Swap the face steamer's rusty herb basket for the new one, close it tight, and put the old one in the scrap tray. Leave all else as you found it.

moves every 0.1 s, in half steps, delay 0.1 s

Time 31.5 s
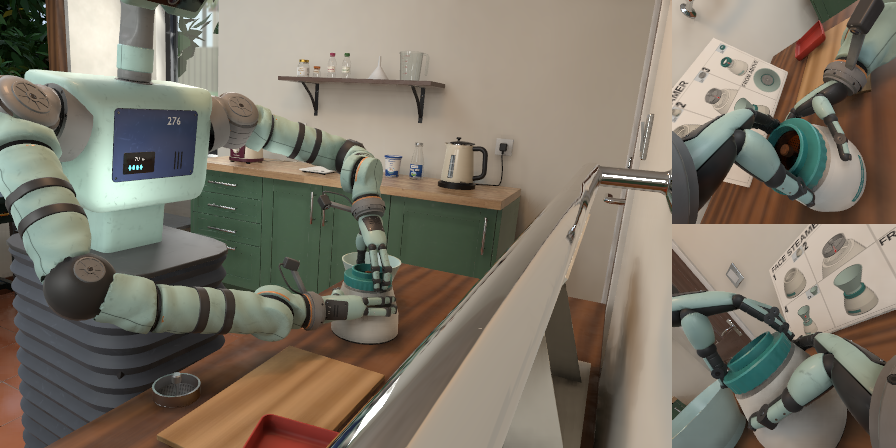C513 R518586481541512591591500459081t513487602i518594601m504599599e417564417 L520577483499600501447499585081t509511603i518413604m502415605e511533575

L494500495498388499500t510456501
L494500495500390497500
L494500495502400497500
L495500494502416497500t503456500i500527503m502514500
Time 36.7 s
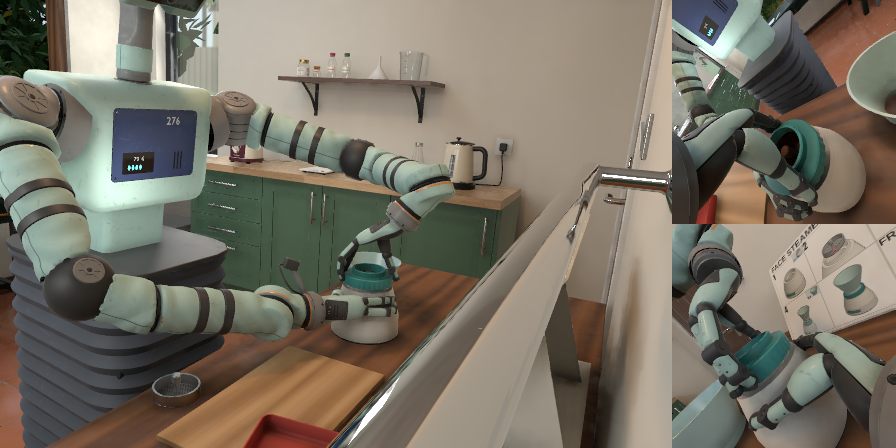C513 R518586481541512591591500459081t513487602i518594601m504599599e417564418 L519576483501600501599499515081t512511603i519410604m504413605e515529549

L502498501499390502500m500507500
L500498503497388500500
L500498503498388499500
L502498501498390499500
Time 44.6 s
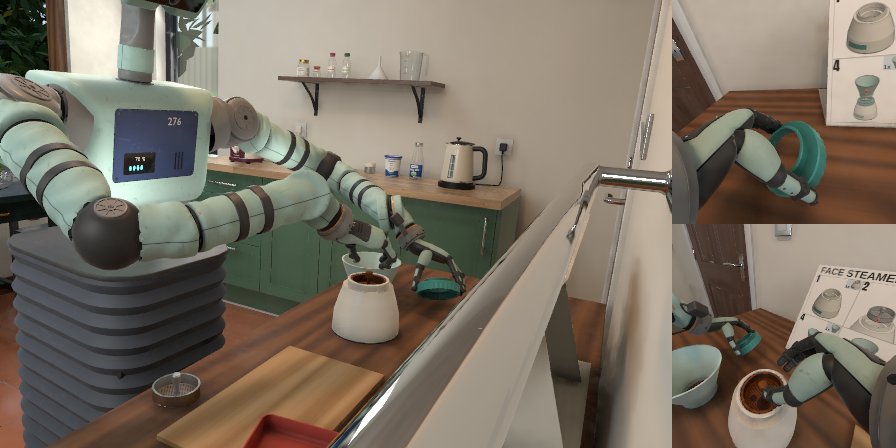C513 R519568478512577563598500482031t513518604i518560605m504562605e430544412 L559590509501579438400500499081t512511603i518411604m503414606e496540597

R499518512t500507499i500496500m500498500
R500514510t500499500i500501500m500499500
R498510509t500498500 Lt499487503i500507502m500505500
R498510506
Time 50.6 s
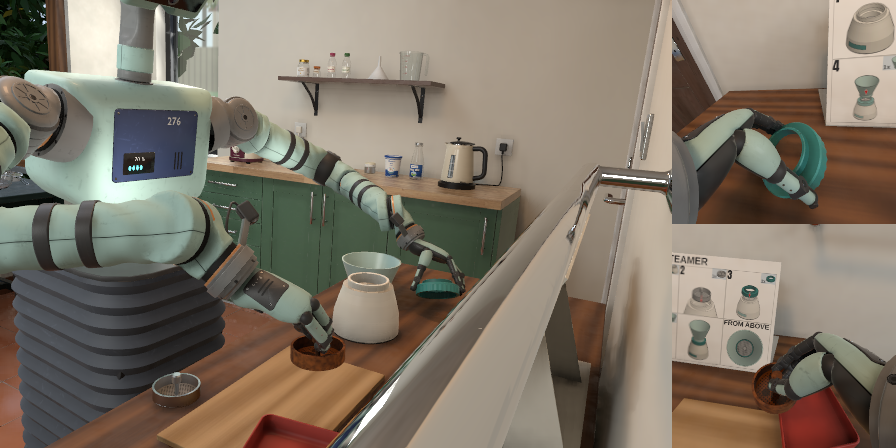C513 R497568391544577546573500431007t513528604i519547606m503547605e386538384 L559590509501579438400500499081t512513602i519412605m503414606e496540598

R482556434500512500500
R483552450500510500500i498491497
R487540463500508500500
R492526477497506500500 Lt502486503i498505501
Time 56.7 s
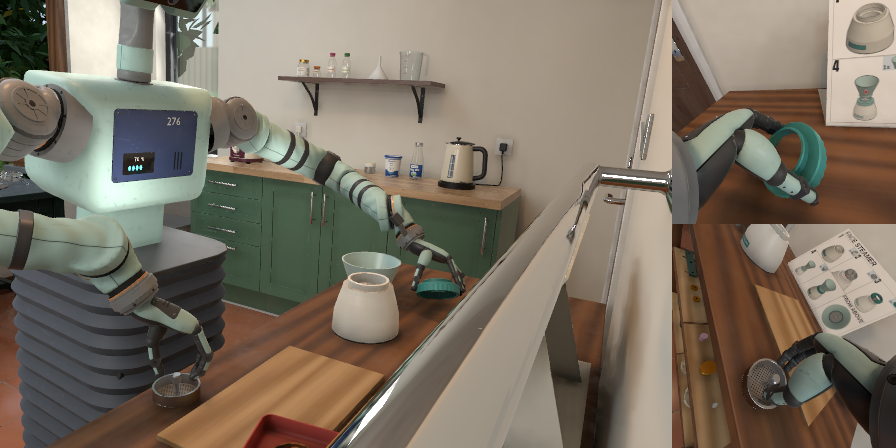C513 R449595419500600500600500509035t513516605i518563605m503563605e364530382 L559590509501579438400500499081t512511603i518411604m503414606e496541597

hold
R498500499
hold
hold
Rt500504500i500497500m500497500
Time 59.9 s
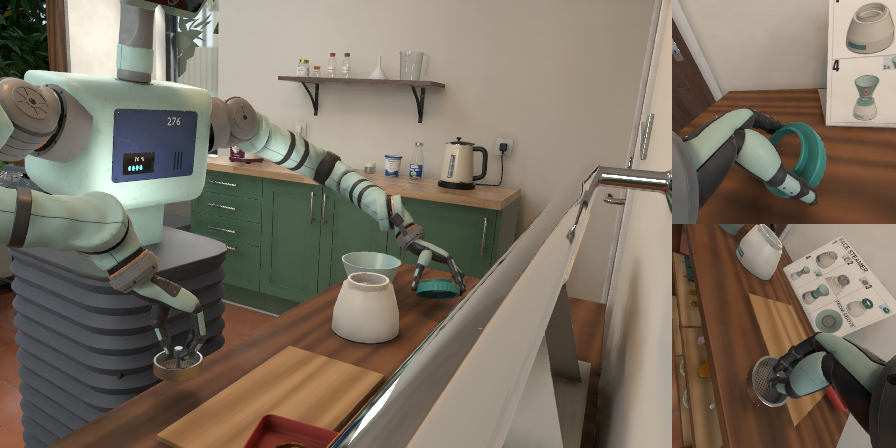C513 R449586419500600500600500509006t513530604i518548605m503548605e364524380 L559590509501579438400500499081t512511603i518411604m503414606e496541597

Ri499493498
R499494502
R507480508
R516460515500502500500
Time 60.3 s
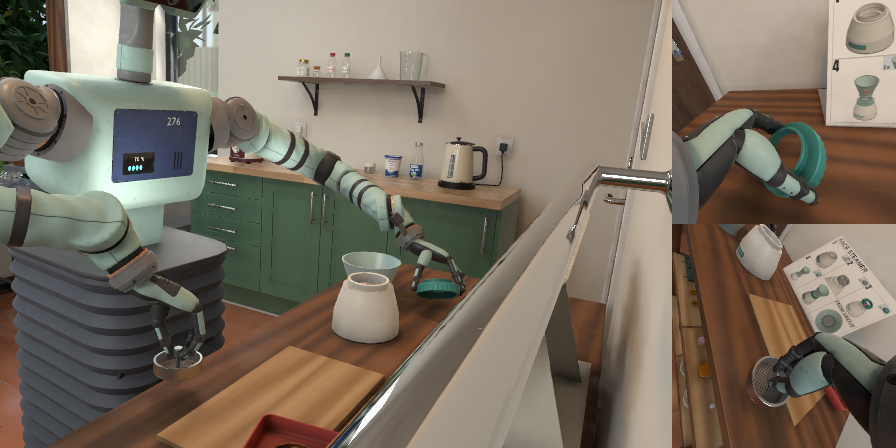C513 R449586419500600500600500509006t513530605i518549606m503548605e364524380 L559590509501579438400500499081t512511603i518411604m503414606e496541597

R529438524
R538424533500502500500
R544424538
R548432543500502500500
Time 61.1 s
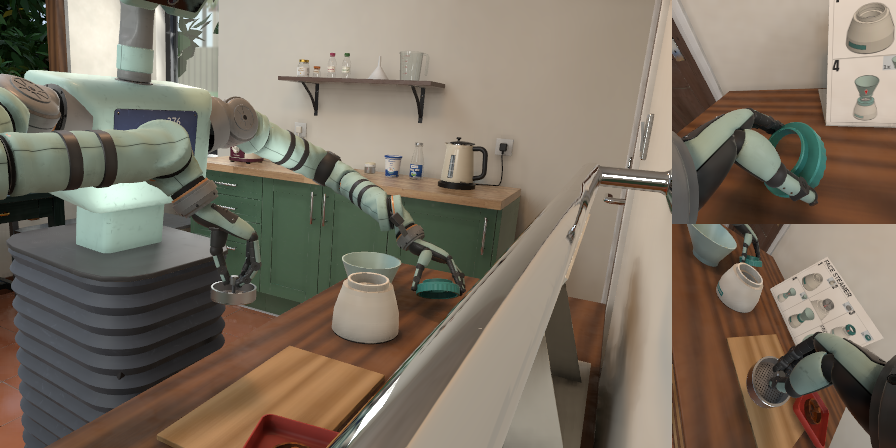C513 R469562435499600500600501504006t513530605i518549606m503548605e397520381 L559590509501579438400500499081t512511603i518411604m503414606e496541597

R567492567498506499500e607480537
R569494568500506497500e603480546
R569496568501504498500e595478553
R569498568501504498500t500511496i499492497e589486558
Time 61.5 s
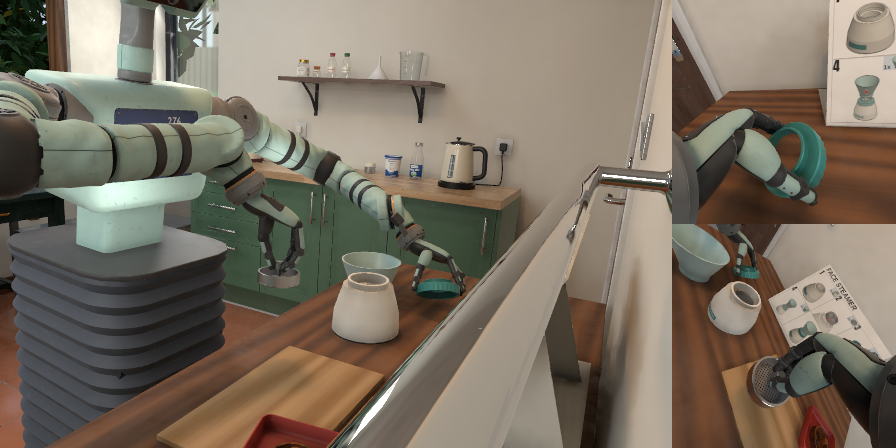C513 R483561448499600499600501500006t513530605i518549606m503548605e414516388 L559590509501579438400500499081t512511603i518411604m503414606e496540597

R572496568501504498500e584480565
R570496567501504498500
R570496567500506497500e568484573
R568498566500506497500e563484579
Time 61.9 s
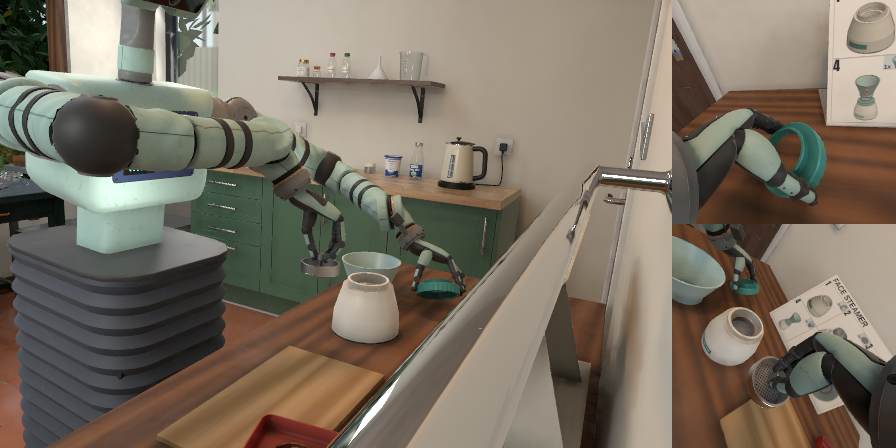C513 R501561465498600500600502497006t512530605i518548606m503548605e437510407 L559590509501579438400500499081t512511603i518411604m503414606e496541598

R568500566502504497500e555494581
R565504563502504497500e546498582
R550510550e536498572
R535514533500502497500e522504551 Lt501486503
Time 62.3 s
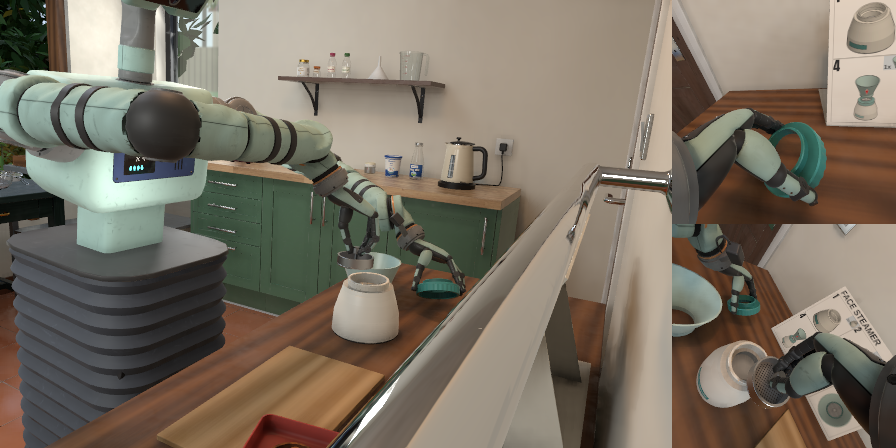C513 R516562480499600499600501493006t512530604i518548606m503548605e447508424 L559590509501579438400500499081t512511603i518412604m503414606e496540597

R520514517e513508532
R510510507e507504518
Re502498507
R498500499
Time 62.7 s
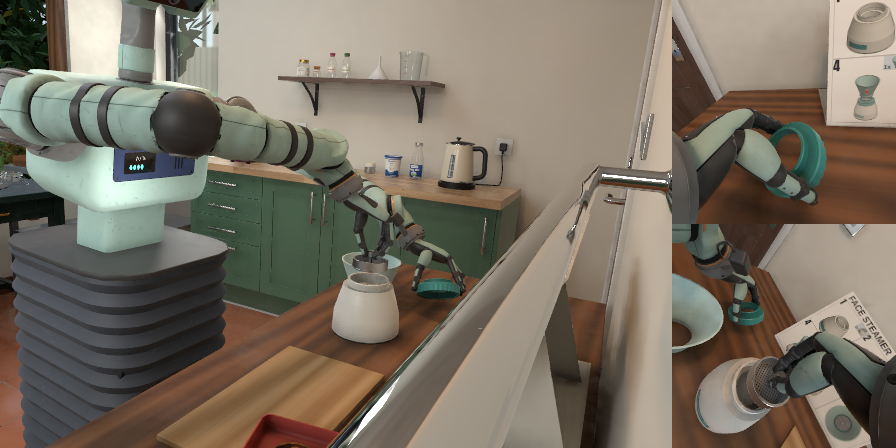C513 R520565483499600499600501492006t512530604i518548606m503548605e449508429 L559590509501579438400500499081t512511603i518411604m503414606e496541597

R497498500501502498500
R497498500
hold
hold
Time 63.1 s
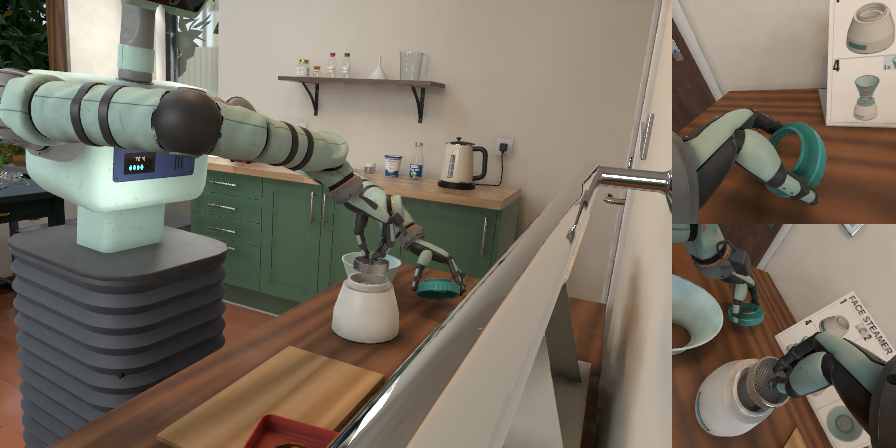C513 R520566483500600500600500492006t512530604i518548606m503548605e449508429 L559590509501579438400500499081t512511603i518411604m503414606e496540597

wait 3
R497496498
hold
R496496499
hold
hold
R494502498500504490500e498500496
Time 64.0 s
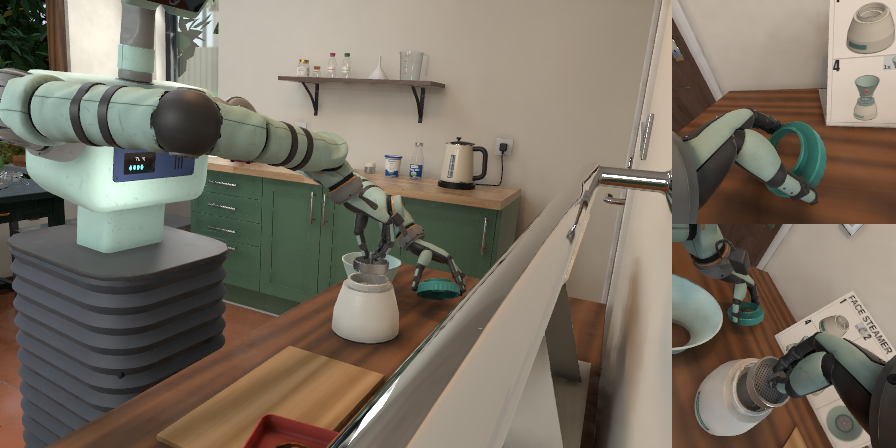C513 R520566483500600500600500492006t512530604i518548606m503548605e449508428 L559590509501579438400500499081t512511603i518411604m503414606e496540597

R490510497500506480500e498494493
R487512500494508478500e502484507
R489510504487506480500e508476523
R491508506490494487500e505478516
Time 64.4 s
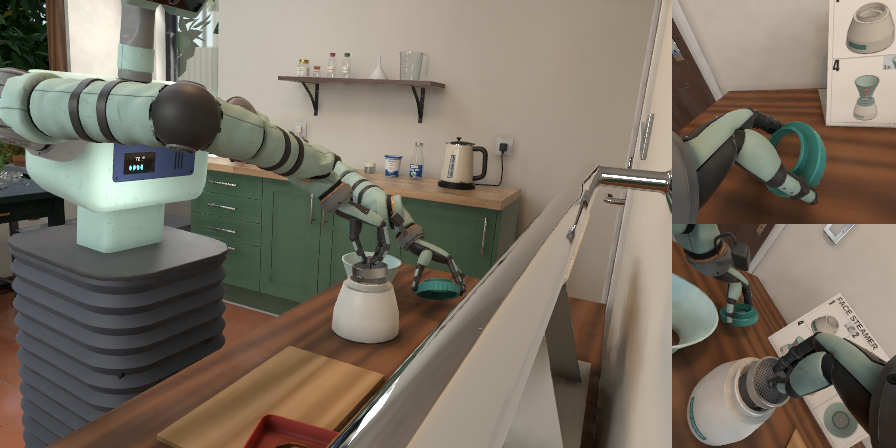C513 R519569483515599495598485487006t512530604i518548606m503548605e449504429 L559590509501579438400500499081t512511603i518411604m503414606e496541597

R492506504494480498500e498490496
R494504501495472504500
R494502501495470506500
R494500501497470508500
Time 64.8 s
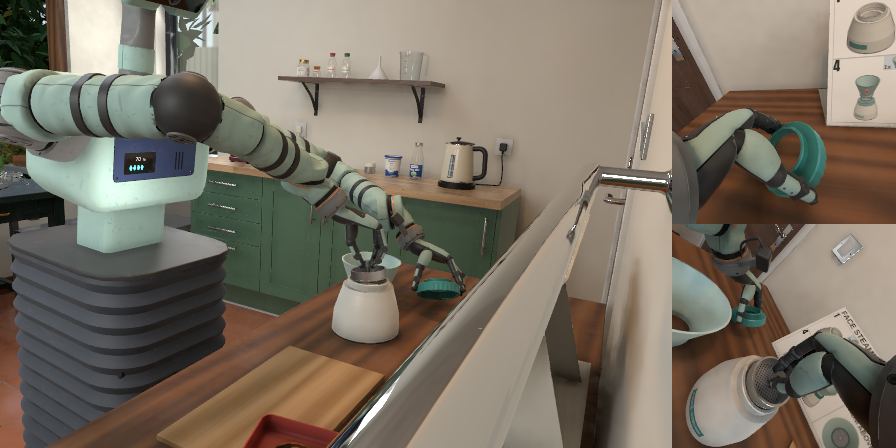C513 R518570484515599493599485506006t512530604i518548606m503548605e449503428 L559590509501579438400500499081t512511603i518411604m503414606e496541597

R496500499500470510500
R498502499506474515500
R502502494511480518500
R506504492516484519500
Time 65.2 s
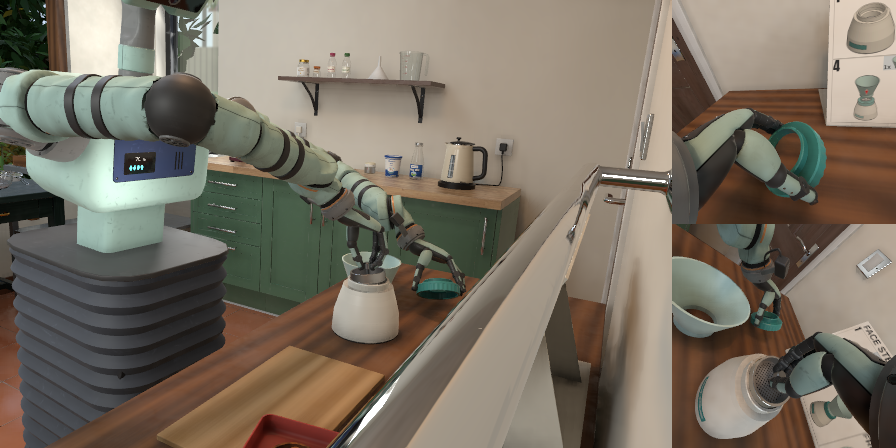C513 R518571484507600498597494523006t512530604i518548606m503549605e448504425 L559590509501579438400500499081t512511603i518411604m503414606e496541597

R508502493516490519500
R502498497510494513500
R498498499505498504500
hold
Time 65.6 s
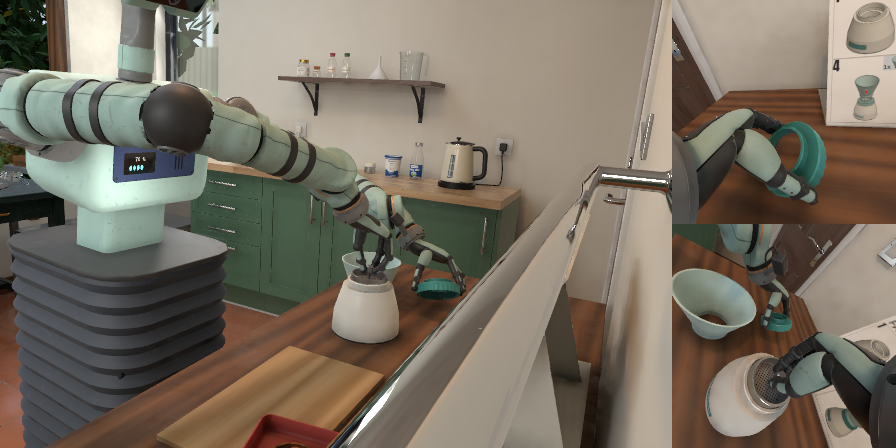C513 R519572483496600507595502530006t512530604i518548606m503548605e447507424 L559590509501579438400500499081t512511603i518411604m503414606e496541597

hold
R496504499
R496510499
R497510500
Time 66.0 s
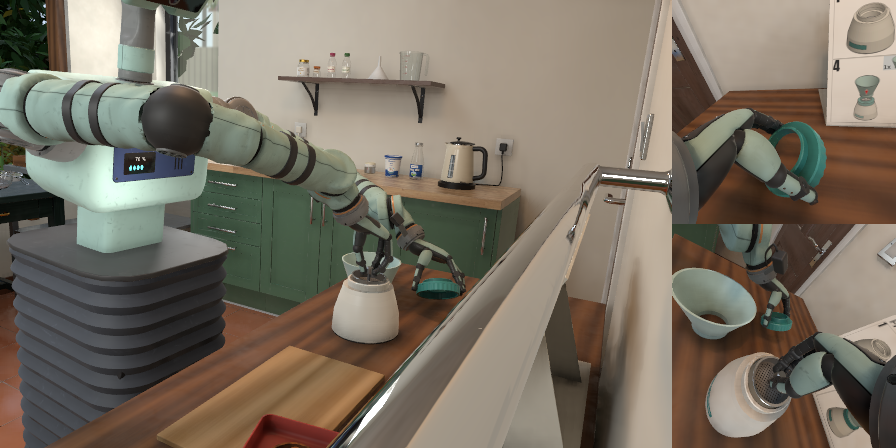C513 R520574483496600507595502530006t512530604i518548606m503548605e447508424 L559590509501579438400500499081t512511603i518411604m503414606e496541597

R497508500
hold
hold
hold
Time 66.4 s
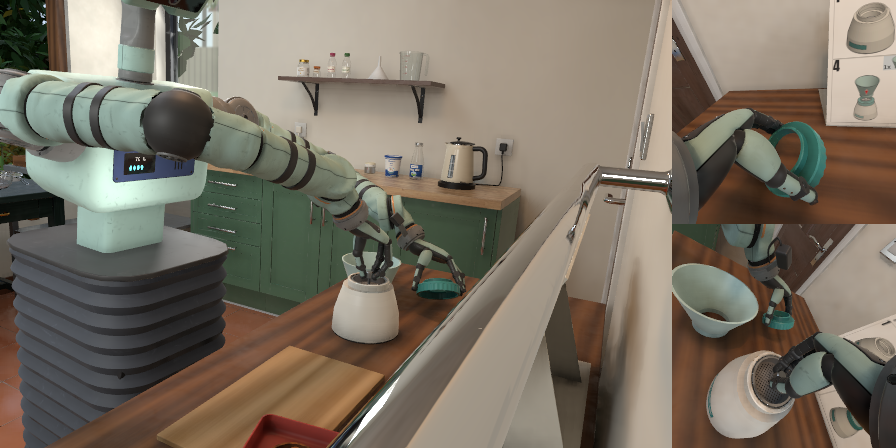C513 R520575483496600507595502530006t512530604i518548606m503548605e447509424 L559590509501579438400500499081t512511603i518411604m503414606e496541597

Rt501505499i500496499m500498500
Rt501500500i500499500m500499500
Rt500499500i500501500m500501500
Rt500499500i500502500m500502500
Rt500498500i500502500m500503500
R497496498t500498500i500503500m500503500 L496492499
R497480498t500492500i500509500m500508500 L489470494508502499500
R495464496503502500500t500488500i500513500m500513500 L484448488517502498500
R490466487518508499500t500484499i500516499m501517500 L481438486520502500500
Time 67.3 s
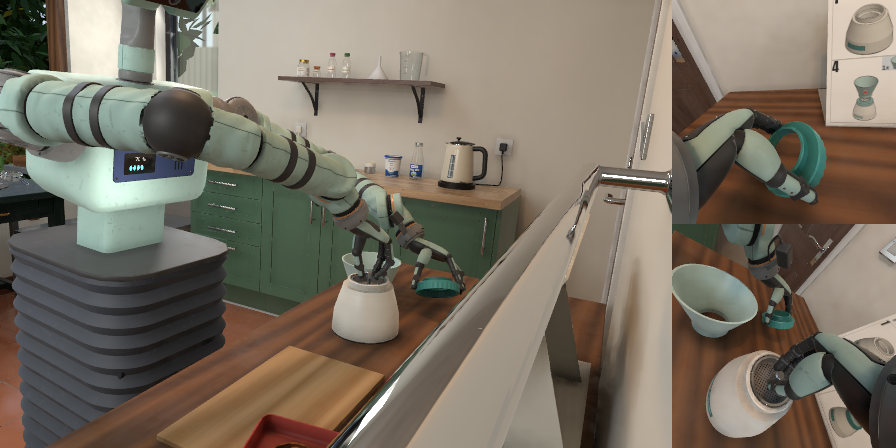C513 R520574483496600507595502530016t512525605i518553606m503553605e447508424 L559587509501580440400500499081t512511603i518411604m503414606e497539598

R485478476535514496500t500482499i500517499m501518500 L479436485520504500500
R483492465547520497500t500481500i500518500m501518500 L479438485520504500500
R481500461555524496500t500482500i500518500m500518500 L479442485520504500500
R480502460558524496500t500482497i500517497m500518498 L478448483523504499500
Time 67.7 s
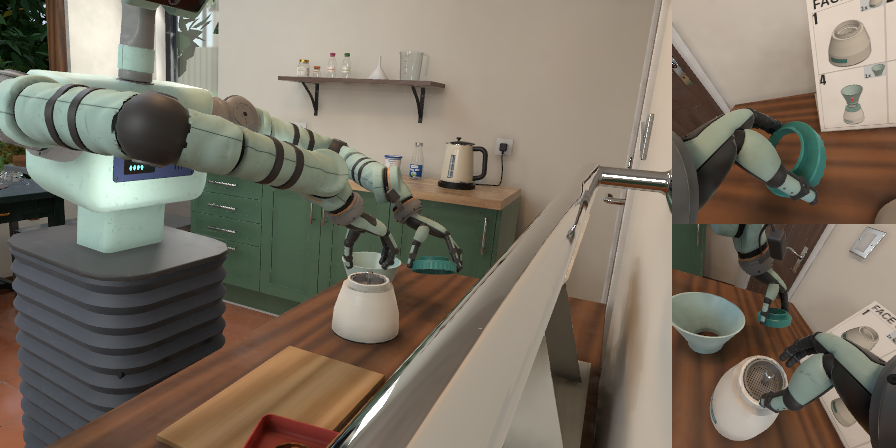C513 R517569479500594534598493517064t512501605i518578606m504578606e438516409 L554574506500589454400501502081t512511603i518411604m503414606e502529595

R479504462558524496500t500483494i500516494m500518495 L472454481521504498500
R479506465558524496500t500483492i500515491m500517491 L464460478518504499500
R480508470560524497500t498483490i500516490m500516489 L460468473517502500500
R481510471560526497500t499489493i500514490 L455480469517502500500
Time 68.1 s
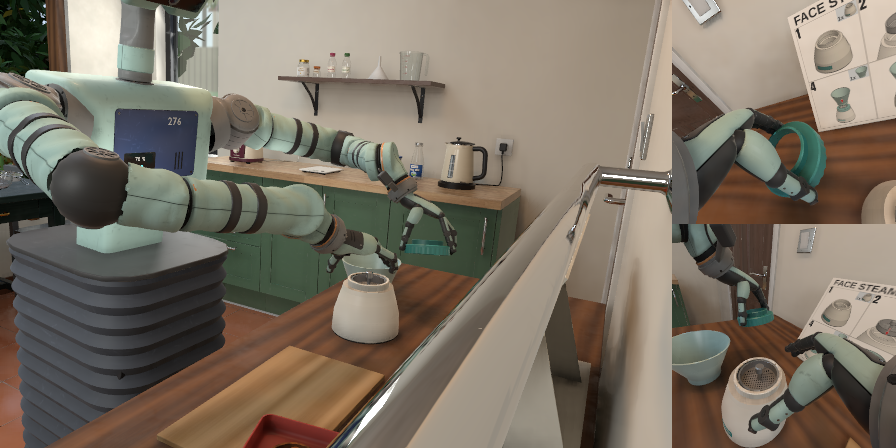C513 R514570472512571569599488494081t512480599i518598600m503600599e424534399 L548565502500595468400501504081t512511603i518411604m503414606e507525589

R481516471558526496500t500494495i500508494 L454490468517502500500
R484530478558524496500t501497497 L451496466517502500500
R486540485556524495500 L447500463516504499500
R490540493545522496500t501499499 L445502464516504499500
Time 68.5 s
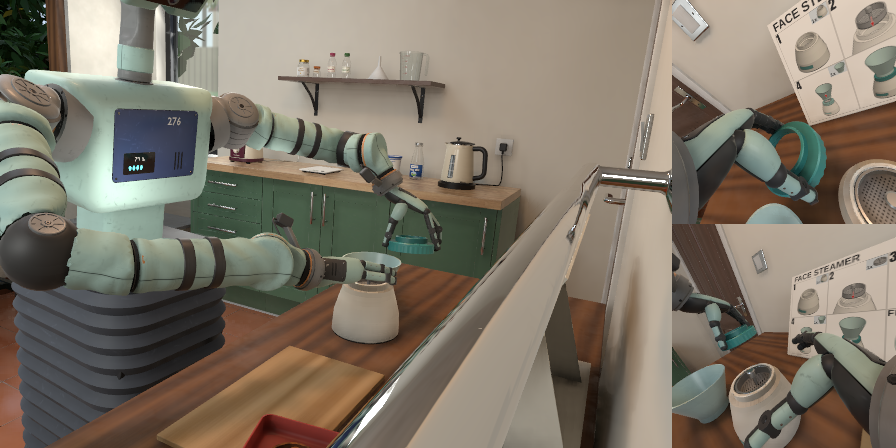C513 R512574467528536589596493472081t512471592i518608592m503608593e411552401 L538564495500598481400501506081t512511603i518411604m503414606e511527579

R494532498534516498500 L445502464516502499500
R494520501522510497500 L445502464517502500500
R496512502514506498500 L447502463517502500500
L457502471513502500500
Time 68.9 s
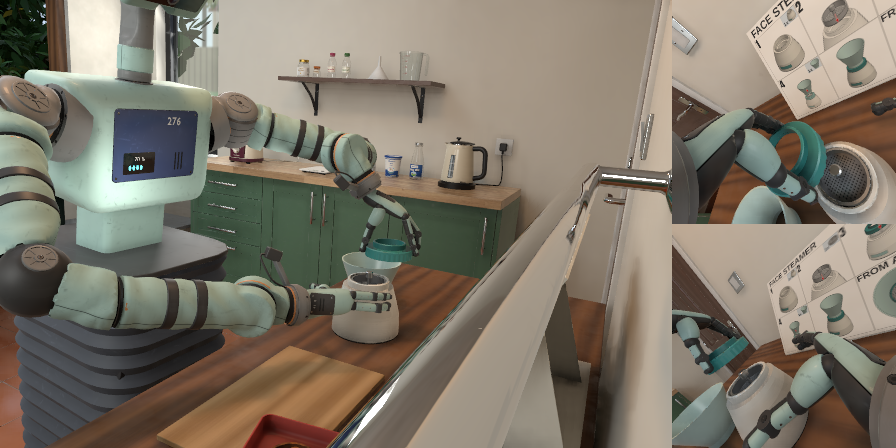C513 R511580466539514591592499461081t513471592i518608592m503608593e409558404 L526565488500600493400500508081t512511603i518411604m503414606e515527565

L467500478510502500500
L477498488
R498498503 L485498494504500501500
hold
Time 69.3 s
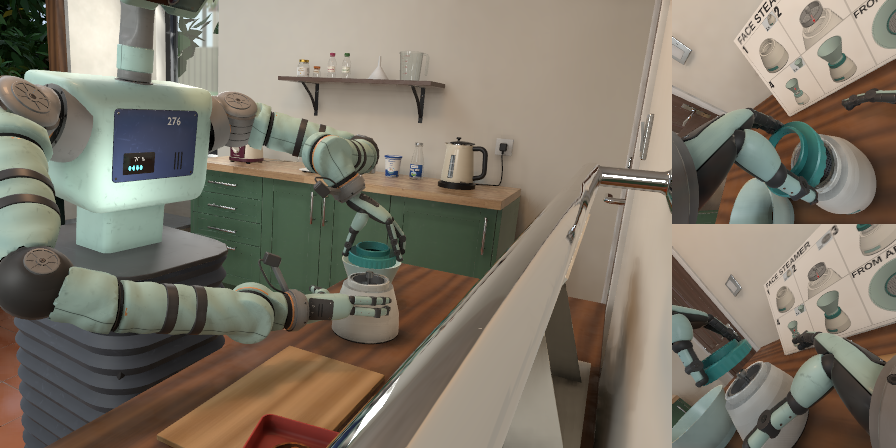C513 R511580466539513591592500461081t513471592i518608592m503608593e409558404 L520566484500600499400500509081t512511603i518411604m503414606e516526558

R497496500 L496498499
hold
L497496500
hold
L497496500
hold
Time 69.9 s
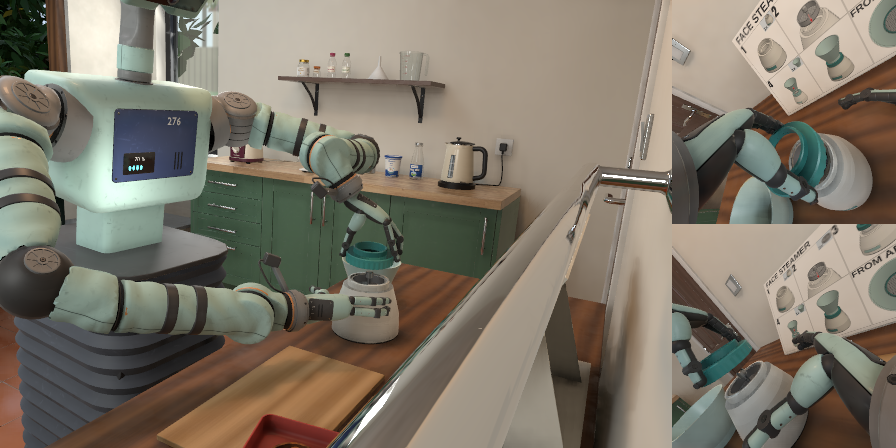C513 R511580466539513591592500461081t513471592i518608592m503608593e409558404 L520566483500600500400500509081t512511603i518411604m503414606e516526558

hold
R498496503
R499496504
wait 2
Lt499486503i498505501m502505500
hold
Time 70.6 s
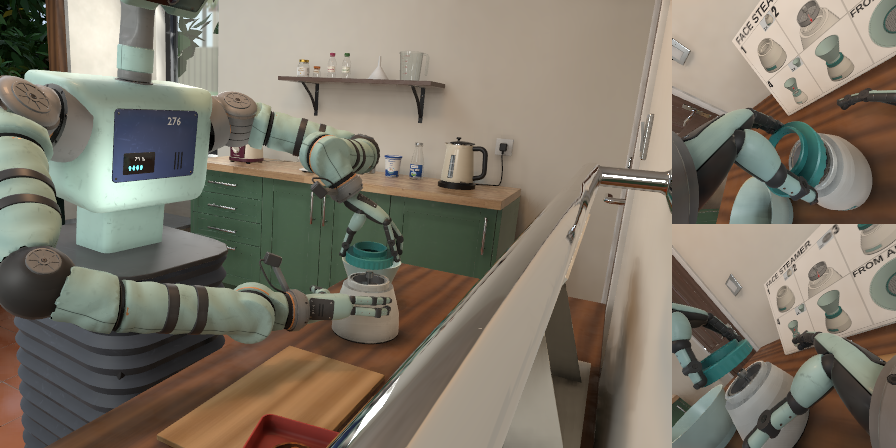C513 R511580466539513591592500461081t513471592i518608592m503608593e409558404 L520566483500600500400500509081t512511603i518411604m503414606e516526558

R502500511 L497504500497494498500
R512508531 L500518500492484497500
R519516544502502501500 L500526500491478498500
R521518548 L500524500491478498500
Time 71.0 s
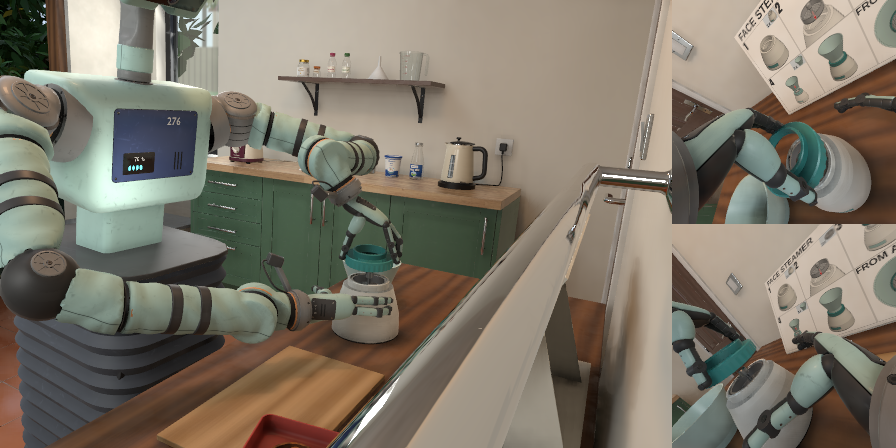C513 R513582471539512591592500461081t513471592i518608592m503608593e412561410 L520569483501600497400501501081t511511603i518411604m504414606e515528557

R518514543 L497520500494484498500
R511508533 L497514500498490499500t501485503m500505500
R507504528 L497512500500494500500
R505502526 L497510500500496500500
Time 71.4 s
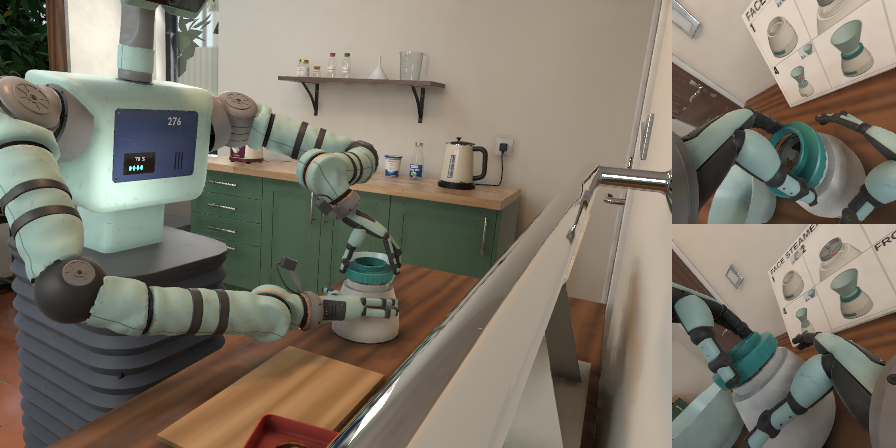C513 R517585478539512591592501460081t513471592i518608592m503608593e415564416 L520574483502600494400502490081t511511603i518411604m504414606e515530556

R503500520 L497508500500496500500
R500498510
hold
hold
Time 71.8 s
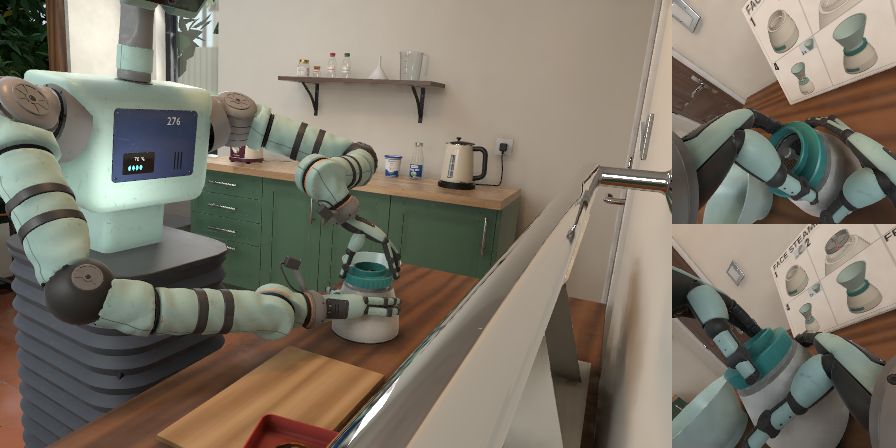C513 R518586482540512591592501460081t513471592i518608592m503608593e415566420 L520575483503600493401502488081t513511603i518411604m504414605e515531555

hold
Rt500505503i500492505m500496504 Lt499475504i499512503m501509501
Lt500460502i499521504m501514501
Rt500504503i500493505m500495504 L499500502500502500500t501454500i499525504m500516500
Ri500495503m500494504 L499500502500506500500
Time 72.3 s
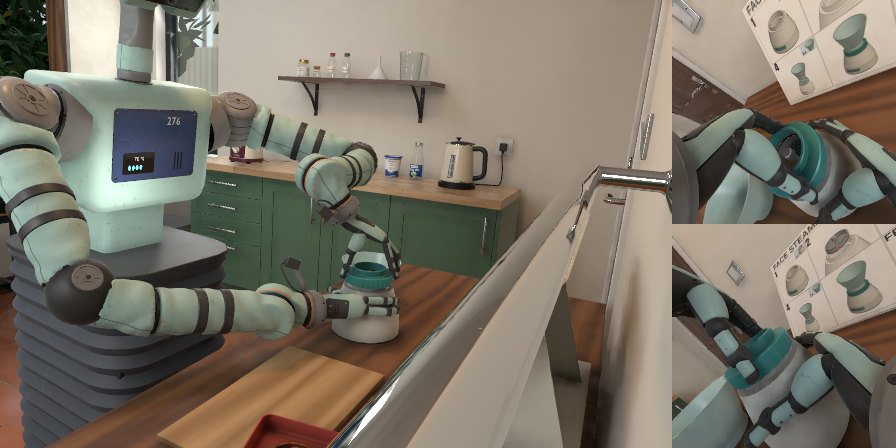C513 R518586482540512591592501460081t513475594i518601597m503605596e415567420 L520575483503600493401502488081t513511603i518413605m504415606e515531555

Rt500501501i500495503m500499501 L496502502502520501500
Rt500502501i500499500 L496502502502540501500t500454500m501515500
Rt500503502i500501500m500500499 L496502502500570503500
Rt500504503 L495504504499596502500
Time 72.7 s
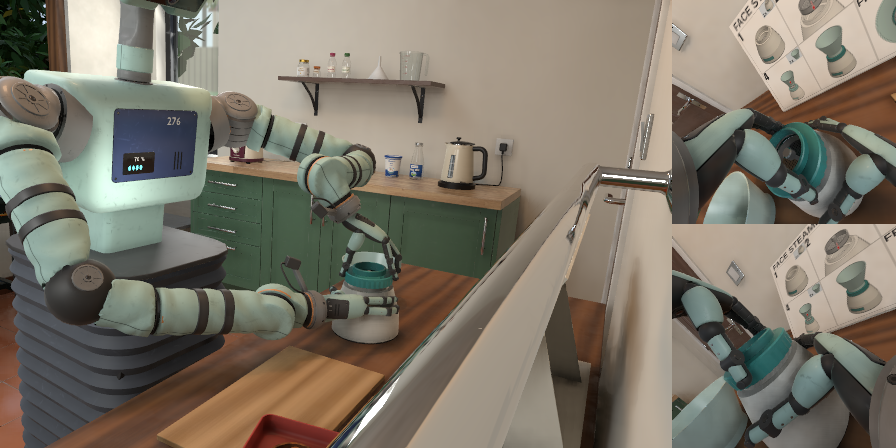C513 R518586482540512591592501460081t513477596i518599598m504604597e415567420 L520575482501600494401501510081t513511603i518413605m503415606e514532559

Rt500504503 L495504504500610500500
Rt500504502 L495504504500612500500
Rt500503502 L495504506499612502500
L495504506499612502500
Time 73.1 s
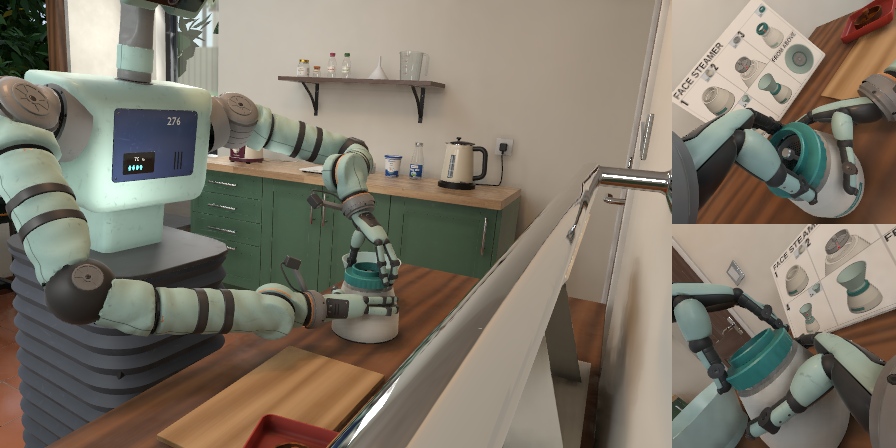C513 R518586482540512591592501460081t513482599i518600598m504604596e415567420 L519575483495600496447501585081t512510603i518413605m503414606e511527579

L498504506500610500500
Rt500501500 L501504506500610500500
Rt500501500 L501504506500612503500
Rt500503501i499493503m500498501 L501504506500612503500
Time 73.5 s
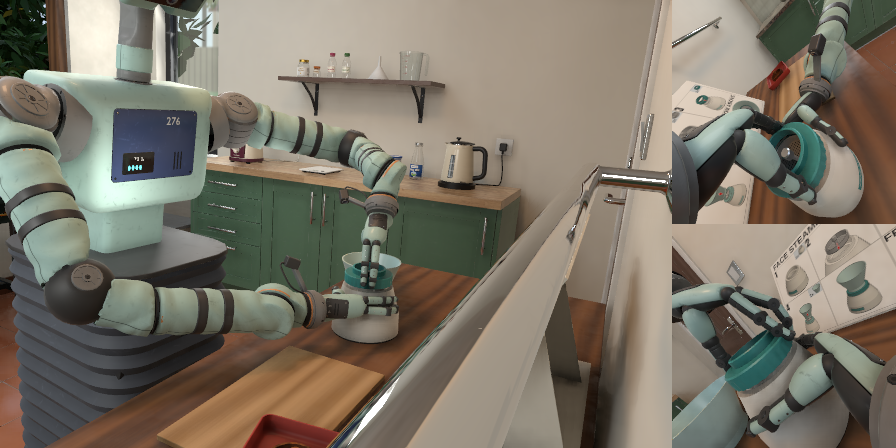C513 R518586482540512591592501460081t513483600i518600598m504604596e415567420 L519575483494600500517501599081t511510603i519413605m503414606e512525578

Rt500517505i499484506m500493503 L500504503500612500500
Rt501532505i499475506m500488503 L500502503500612500500
Rt502536504i499473506m500487503 L500502503500612500500
L500502503501610498500t503455500
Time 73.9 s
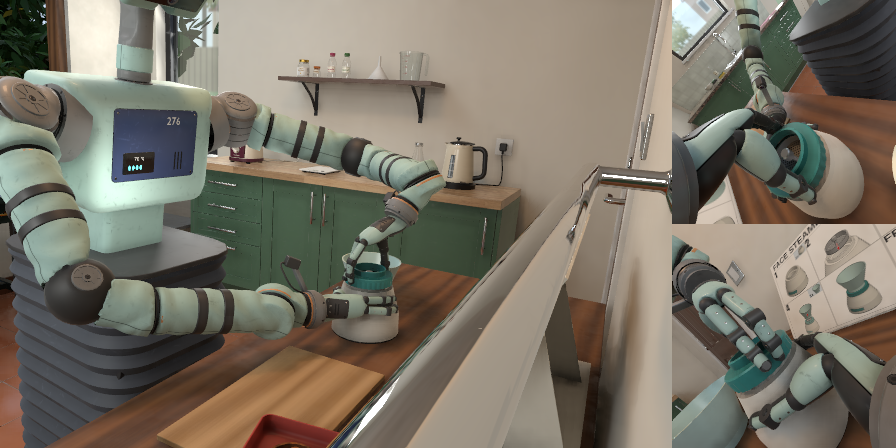C513 R518586482540512591592501460081t514488601i518595600m504601598e415567420 L519576484495600504590502544081t511510603i518413605m503414606e515528556

Rt501534503 L502502501501600498500
Rt500534503 L502502501501586498500
L502502501501552498500
hold
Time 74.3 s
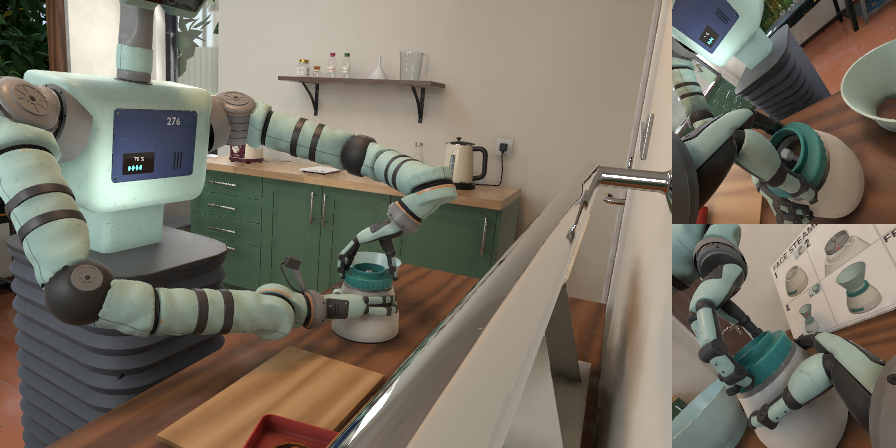C513 R518586482540512591592500460081t514488602i518595600m504601598e415567420 L520576484499600506599502486081t513510603i518413605m503414606e515525541

L499502502500504500500
hold
R498498503 Lt500466502i498517503m501512500
L500506500494500498500t500489503i499505502m500504501
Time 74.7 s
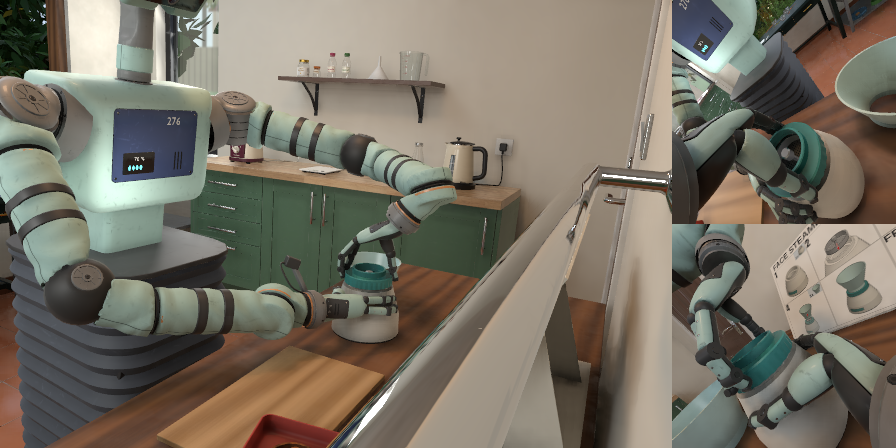C513 R518586482540512591592501460081t514488602i518595600m504601598e415566420 L520576484499600506599502485081t513510603i518413605m503414606e515525541

L500508497488500499500t500501500i500499500m500499500
L500508497490500500500t500501500i500499500m500499500
Lt499500500i500499500m500498500
L500502500498498499500t499500500i499499500m500498500
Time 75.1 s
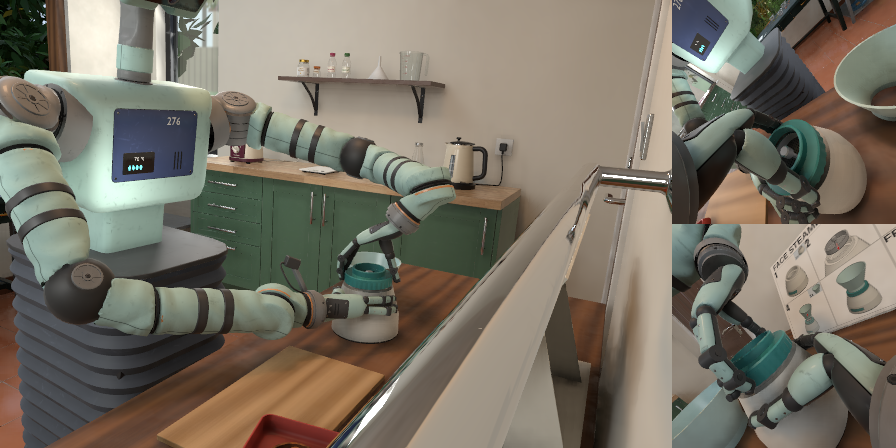C513 R518586482540512591592501460081t514488602i518595600m504600598e415566420 L520577484499600501599501485081t514513602i519409603m503412606e515527543

L500500500498496499500t499503498i499497498m500495497
L498500499498482499500t499508495i499493495m500492495
L497498500500462500500t500505496i499493494
Rt499534503m500488503 L498498503500430500500t500502498i499496497m500496498
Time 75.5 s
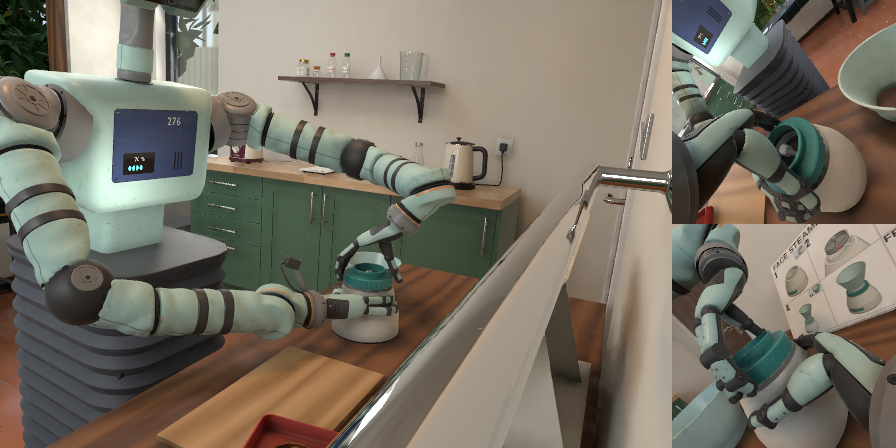C513 R518586482540512591592500460081t514488602i518595600m504600598e415567420 L520577483499600500600501500081t513520598i518403599m503404602e515528546

L498498503500404500500t500499501i500501501m500499500
L499496502500392500500
L499496502498390499500t500499500
L499498502498390499500
